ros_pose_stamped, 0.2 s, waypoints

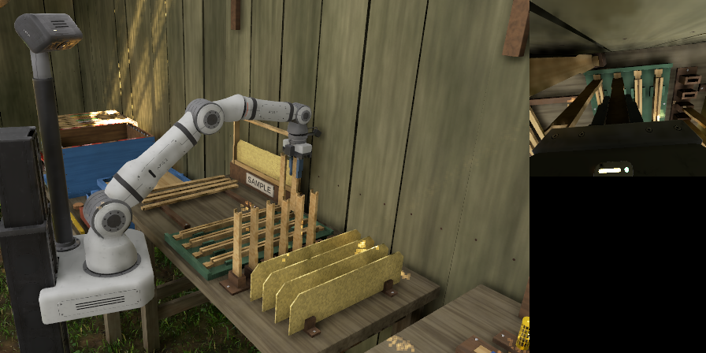R 723 172 192, 0 0 -100, 28 -96 0, 26. Base. Camera 65 -1247 748, 33 88 -34, 94 -34 3
pose: {position: {x: 0.7230, y: 0.1721, z: 0.1918}, orientation: {x: -0.990, y: -0.141, z: -0.002, w: 0.000}}
gripper: {position: 0.0263}
base: {forward: 0.0000, left: 0.0000, turn_left: 0.000}

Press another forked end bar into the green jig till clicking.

pose: {position: {x: 0.7203, y: 0.1714, z: 0.1880}, orientation: {x: -0.990, y: -0.141, z: -0.001, w: 0.000}}
gripper: {position: 0.0000}
